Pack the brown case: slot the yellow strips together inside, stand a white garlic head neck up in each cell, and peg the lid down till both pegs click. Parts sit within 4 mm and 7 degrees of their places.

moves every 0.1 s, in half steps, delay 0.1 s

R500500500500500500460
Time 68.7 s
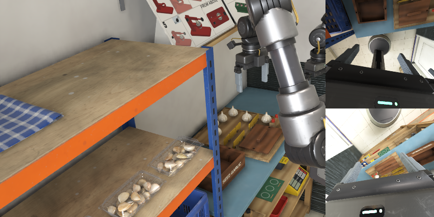C527 R627658553500600500415500447110e681582584 L563638540500600500585500553110e558550472

R502508510500502500460e506500501 L507490503
R507520525500508500460e516500501 L518476507500498500500e500500502
R511532543500518500500e527498501 L531456514500492500500e509500502
R515538556500528500460e533498500 L545440519500486500500
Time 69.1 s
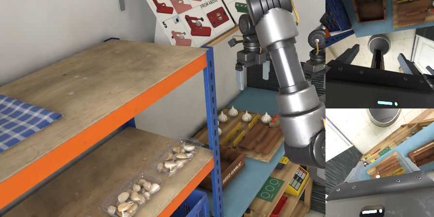C527 R628662559500600500411500454074e683582584 L567632542500600500583500555110e559550472

R517544562500536500460e531500502 L554428524500484500500
R519546563500540500460e527512511 L558420525500482500500
R517546562502542502465 L560418526500480500500
R515546562502540502500 L560418526500478500500
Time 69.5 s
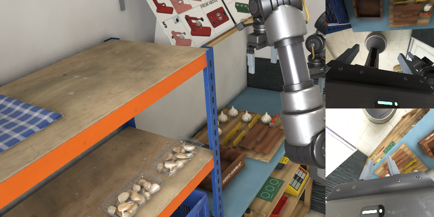C527 R631671571500600500402500479018e688584586 L578617547500600500576500565110e568549473

R515546562500540500500e520530518 L560418526500480500500
R517546564500540500500e517520511 L560418526500480500500
R517546562500540500500e515520511 L558420525500480500500
R517546562502540500500 L556424523500482500500
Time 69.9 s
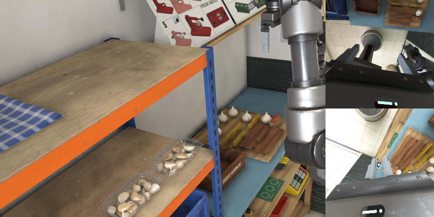C527 R634680583500600499400500506018e692589589 L590601551500600500566500575110e582550476

R514540556502534500500 L545436519500486500500e549514519
R512536549502522500500 L534452516500492500500e529512514
R507524533 L518470509500496500500e512508510
R501510514500504502500 L507486503e506504507
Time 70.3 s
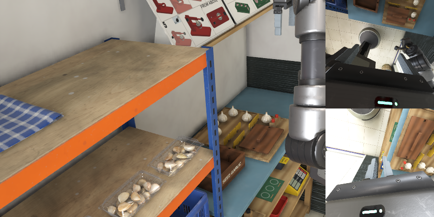C527 R637686591501600500402501519018e694595592 L596593554500600500562500578110e590552479

Le498500502
R500498498
hold
hold
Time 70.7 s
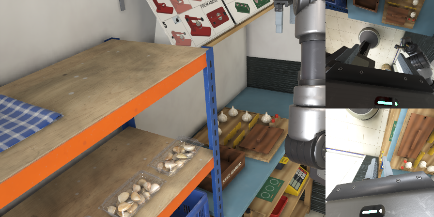C527 R636686592500600500402500520018e694595592 L596592554500600500562500578110e590552480

Le491498498
hold
Le481494496
hold
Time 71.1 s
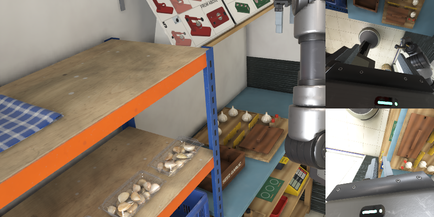C527 R636686592500600500402500520018e694595592 L596593554500600500562500578110e588552479

Le481496496
hold
hold
hold
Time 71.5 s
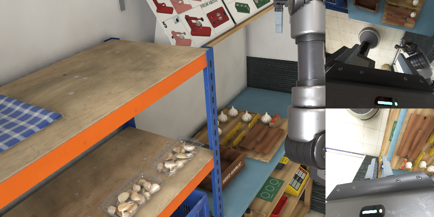C527 R636686592500600500402500520018e694595592 L596592554500600500562500578110e586551478

hold
hold
B501500507
B502500520
B504500536
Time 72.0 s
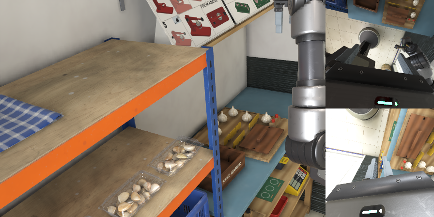C527 R634686592499600500402499517018e691595594 L594592553500600500560500580110e585551477

R494500499 L494500499 B506500550
R494500499500498498500 B508500561
R494500499 B508501570
R496500499 L496500499 B509501575
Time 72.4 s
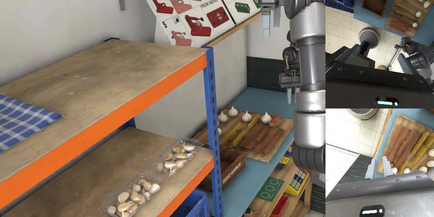C527 R610686591500600500400500500018e666595602 L577592547500600500546500589110e581551470

L499500496500498500500 B509501577
B509501573
B508501568
L502498500 B507500560
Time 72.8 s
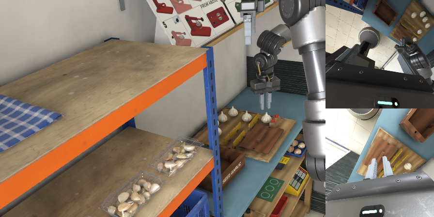C527 R579686584500600500402500479018e632595607 L557593533500600500526500597110e578551459

B506500547
R504500501 L504498501 B504500533
B502500518
R507500503 L507500503500502500500
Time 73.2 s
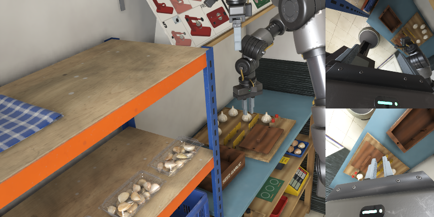C527 R566687578501600500405501469018e616595606 L548592525500600500515500599110e577551454

R507498503500502502500
hold
hold
hold
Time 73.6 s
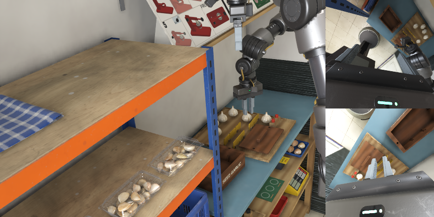C527 R567686578500600500405500470018e617595606 L549592526500600500516500599110e577551454

hold
hold
hold
R495512517500506500500
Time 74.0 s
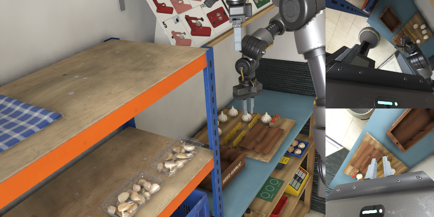C527 R566686578500600500405500470018e617595606 L549592525500600500516500599110e577551454

R491526535500514500500
R484540552500526500500
R483546558500536500500
R482548563500542500500
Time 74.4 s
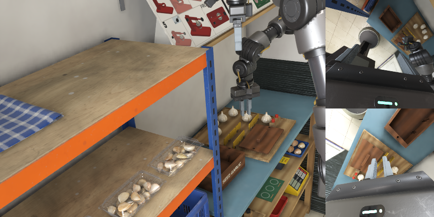C527 R564693586500600500401500484018e617601609 L549592525500600500516500599110e577551454

R484548562500544500500
R482546563500542500500
R482546561502542500500
R482546563502544502500
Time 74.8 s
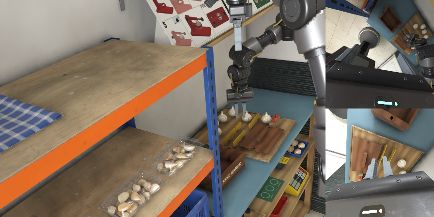C527 R560703600501600500401501517018e615609612 L549592525500600500516500599110e577551454

R484546562502544502500
R484546560500542502500
R483548558500542500500
R481552559500542500500
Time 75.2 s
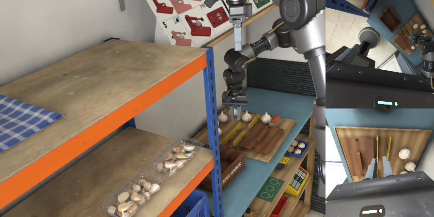C527 R557711611500600499409500541018e613616613 L549592526500600500516500599110e577551454

R483556557502538500500e484554503
R487556546502526502500
R492550530502514502500
R495530515
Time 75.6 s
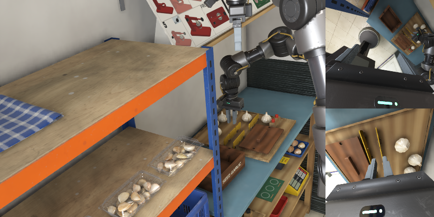C527 R555723620500600500418500558018e610626613 L549593526500600500516500599110e577551454

hold
hold
hold
hold
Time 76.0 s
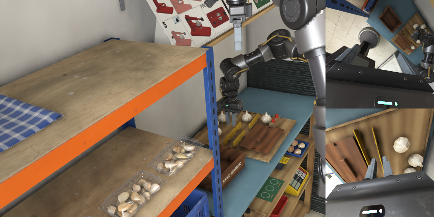C527 R555723620500600501418500558018e609627613 L549592525500600500516500599110e577551454

R502514498
R502532498
R502548498
R500554498498498500500
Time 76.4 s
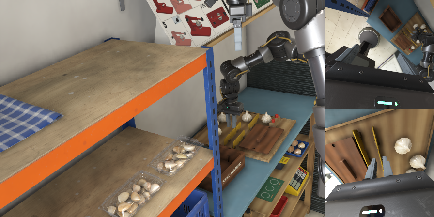C527 R555728620500600500418500558018e609630613 L549592525500600500516500599110e577551454

R500546498
R500534500
R500516500
hold
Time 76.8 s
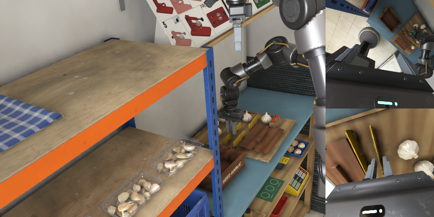C527 R555735620500600499418500557018e607635612 L549593526500600500516500599110e577551454

R500500498
R500500500500500500482
R500500500
hold
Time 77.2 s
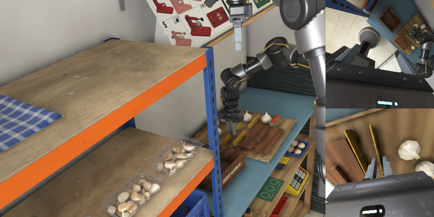C527 R555736620500600500418500557004e608635613 L549592525500600500516500599110e577551454

hold
R500496500
R500478500
R500456498
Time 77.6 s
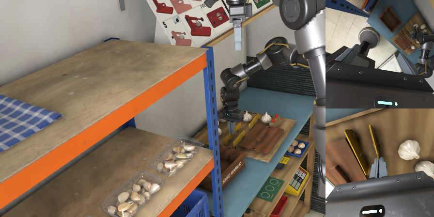C527 R555734620500600499418500557002e608634613 L549593526500600500516500599110e577551454

R497426495
R495410485
R486412460502502500500
R474432432
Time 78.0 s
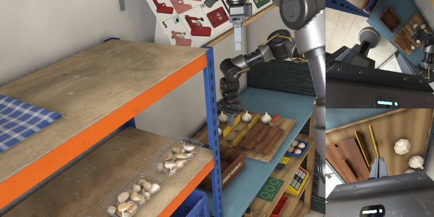C527 R554719617499600500418499558002e610625613 L549592526500600500516500599110e577551454

R462458406500504498500
R456478393
R452492385500504498500
R454498383500504500500
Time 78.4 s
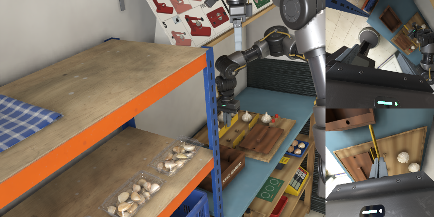C527 R546713598500600500420500559002e601621607 L549592525500600500516500599110e577551454

R454500383
R454500383498504500500
R454500385e433500440
R454500383500504500500
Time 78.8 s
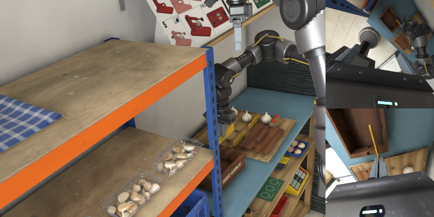C527 R537713575500600500421500561002e589622597 L549592526500600500516500599110e577551454

R455502387500504500500
R457506390
R466512415
R478518441500502502500
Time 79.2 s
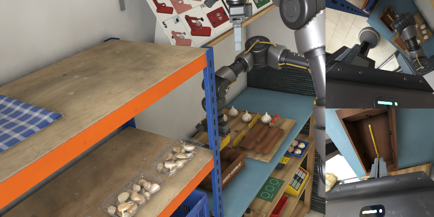C527 R528715555501600500422500563002e577624584 L549592525500600500516500599110e577551454

R488514472
hold
R500500500
hold
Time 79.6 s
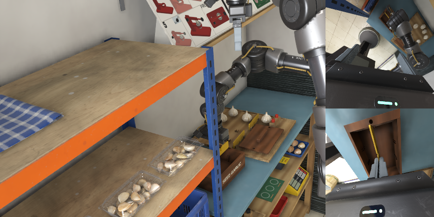C527 R527716551500600500423500564002e575625582 L549592526500600500516500599110e577551454

hold
R500520500
R500540500
R500558500
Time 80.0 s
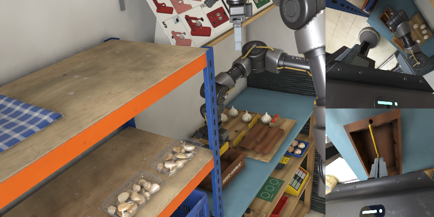C527 R527721551500600500423500564002e574628582 L549592525500600500516500599110e577551454

R500558500
R500554500
R500548500500500500500
R500544498
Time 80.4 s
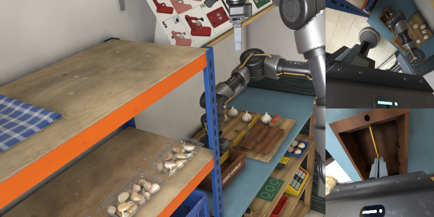C527 R527732551500600500423500564002e573635581 L549592525500600500516500599110e577551454

R502538500
R502524500
hold
hold
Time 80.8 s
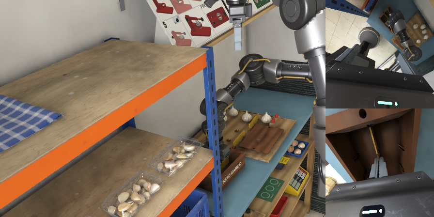C527 R527736551500600500423500563002e573639580 L549592526500600500516500599110e577551454

R500500500
hold
R500500500500500500516
hold
hold
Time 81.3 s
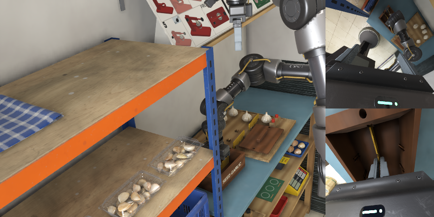C527 R527736551500600500423500563018e573639580 L549592525500600500516500599110e577551454

hold
R500488500
R500468500
R500444502
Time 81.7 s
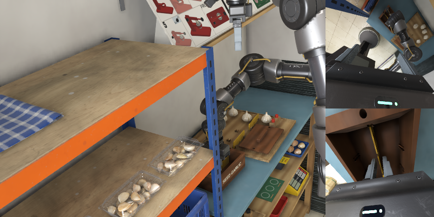C527 R527732551500600500423500563018e573637581 L549593525500600500516500599110e577551454

R503424505
R509422525502500498500
R519434551
R529456582503498495500
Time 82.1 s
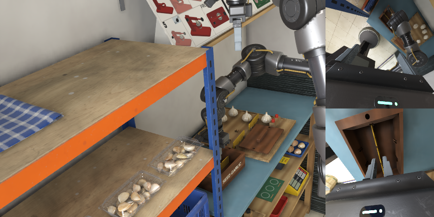C527 R529719555500600501423500563018e577627585 L549592525500600500516500599110e577551454

R537474603505498495500
R541488612
R541496612505500495500e549482549
R541500612505500495500
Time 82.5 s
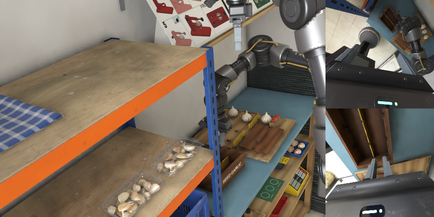C527 R537716579503600504422500563018e586623595 L549593526500600500516500599110e577551454

R539498612507498494500
R541500612507498496500
R539500612505500497500
R542500614505500495500
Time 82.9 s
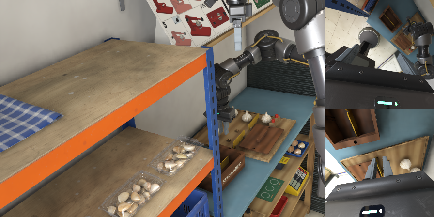C527 R545716600506600507422500562018e595622602 L549592525500600500516500599110e577551454

R542500614505500495500
R541500612507498494500
R541502610507498496500
R538506609507498496500
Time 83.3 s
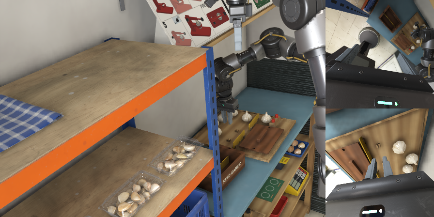C527 R553716622509599511421500561018e601622607 L549592525500600500516500599110e577551454

R538516607505500497500
R532528589504500497500
R522536559
R510532531
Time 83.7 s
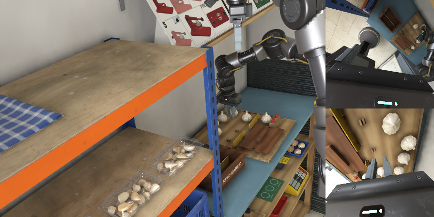C527 R558721637511599513421501561018e603626609 L549592526500600500516500599110e577551454

R504516509502500500500
hold
hold
R500500498
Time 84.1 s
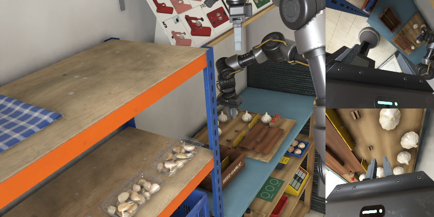C527 R559723638511599513421500561018e603628609 L549592525500600500516500599110e577551454

hold
hold
hold
R498500498
hold
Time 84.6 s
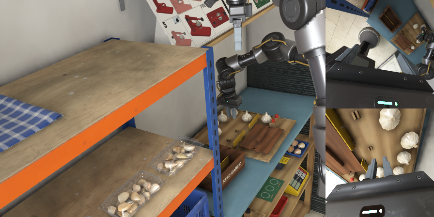C527 R559723638511599513421500561018e603628609 L549592526500600500516500599110e577551454

hold
hold
R503486495
R503470485
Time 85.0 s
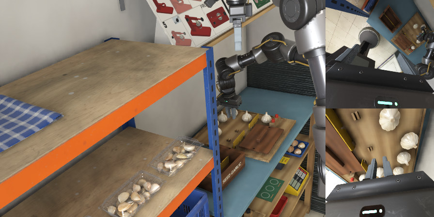C527 R559722638511599513421500561018e603628609 L549593526500600500516500599110e577551454

R507462462500498500500
R512466438
R518480417500496500500
R520494408500494500500e518480507
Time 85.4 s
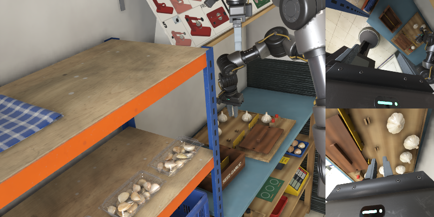C527 R561716625510598514420500560018e608622611 L549592525500600500516500599110e577551454

R520512410500494500500e507492503
R517524421
R511532445
R506534470
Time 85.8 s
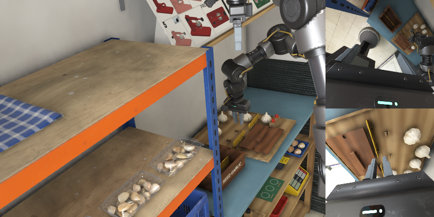C527 R564720613510598515419499558018e608622612 L549592525500600500516500599110e577551454

R502524487
R500510498500498500500
hold
hold
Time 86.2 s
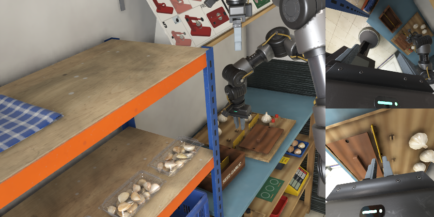C527 R564723611510598515418500557018e608624612 L549593526500600500516500599110e577551454

hold
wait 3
R500498500
hold
hold
